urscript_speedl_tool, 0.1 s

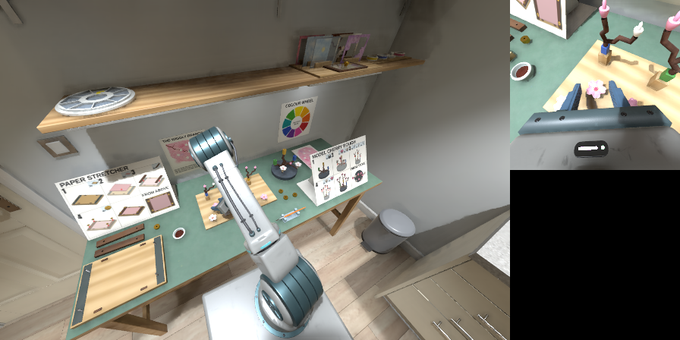R -203 754 532, -67 66 34, 46 1 89, 52. Camera 812, 0 69 73, 100 0 0

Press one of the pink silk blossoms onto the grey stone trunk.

speedl(in_tool([0.000, 0.000, 0.000, 0.00, 0.00, 0.00]), a=5)
rq_move(135)
